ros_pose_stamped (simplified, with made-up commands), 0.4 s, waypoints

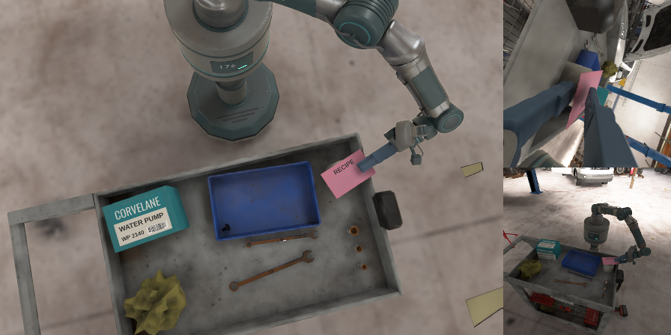R 616 294 1011, 32 -87 -37, 11 -36 93, 22. Camera 648 -55 1953, -11 3 -99, 24 97 0
pose: {position: {x: 0.6158, y: 0.2935, z: 1.0112}, orientation: {x: 0.817, y: 0.135, z: 0.103, w: 0.551}}
gripper: {position: 0.0220}

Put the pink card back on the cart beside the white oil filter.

pose: {position: {x: 0.6108, y: 0.3074, z: 1.0128}, orientation: {x: 0.817, y: 0.135, z: 0.103, w: 0.551}}
gripper: {position: 0.0225}
